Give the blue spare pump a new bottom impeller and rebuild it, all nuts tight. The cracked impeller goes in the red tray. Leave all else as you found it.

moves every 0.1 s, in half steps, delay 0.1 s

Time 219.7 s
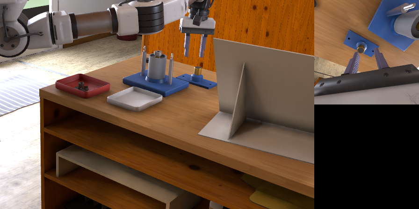C522 R547630680499600500405499468040e503580602

R520526511502398498500e495516522
R510518504500424498500
R504510500500454498500
R502504500
R502500500500496500500
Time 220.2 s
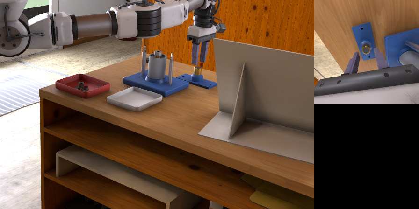C522 R550634682500600500440500420040e502583605

hold
hold
R500508500
R500518500
R500532502
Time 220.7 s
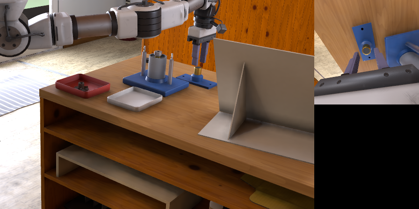C522 R550636682500600500441500420040e502584605

R500540502
R500534500
R500520498502500500473
R500510500
hold
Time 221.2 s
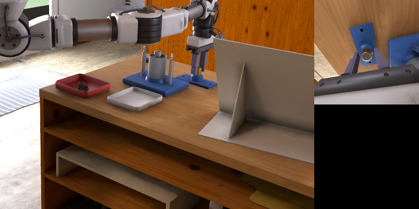C522 R550643682500600501440500420040e503588604

R500502500
hold
hold
R500500500
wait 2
R500486500
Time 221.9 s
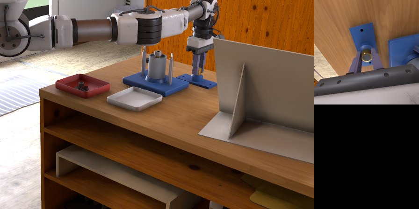C522 R550644682500600501441500420025e503588604

R500468500
R494436498500500498500e500460496
R484408494
R468394485
R453398479
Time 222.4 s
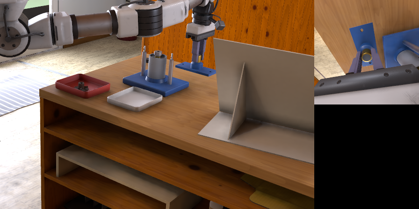C522 R547627680500600500440501420025e503579601

R437408470e508452448
R423420466e506456440
R413434461e504462438
R407448461e502470440
R411470461e502482446
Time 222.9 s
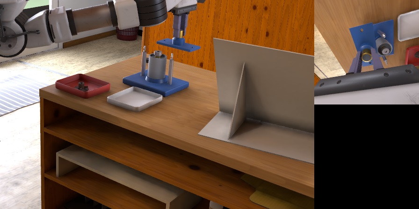C522 R526607671501600501440501420025e505568585

R421490466e501490452
R451506478
R478512491
R494510498
hold
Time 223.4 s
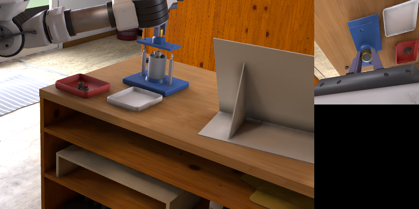C522 R515609666500600501440501420025e505568577

R500496500
hold
R500498500
R500504500498500500500
R500512500
R500518500
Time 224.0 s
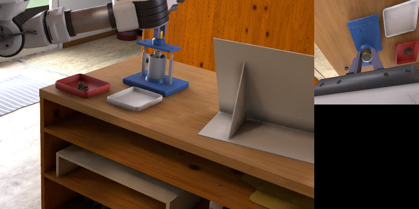C522 R515611666500600500440500420025e505569578

R500518498
R498516498
R498516500
R500514500
R500510500
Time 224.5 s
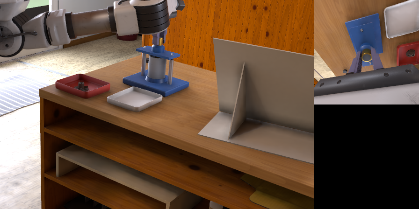C522 R515616666500600500440500420025e506572577

R500504500
hold
hold
R500502500500500500515
hold
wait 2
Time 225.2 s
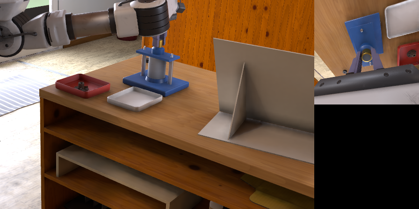C522 R515617666499600501440500420025e506573577

hold
hold
R500492498
R500476500e496480502
R504452498
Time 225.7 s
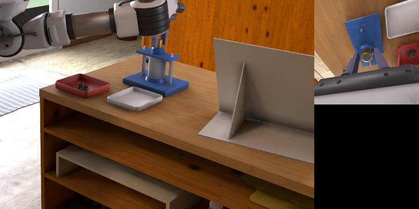C522 R515616666500600500440500420040e506571577

R512426496
R538432487500496500495
R573466476500488500500e496486496
R597506467500478500500e502506490
R605534465500468500500e506524492
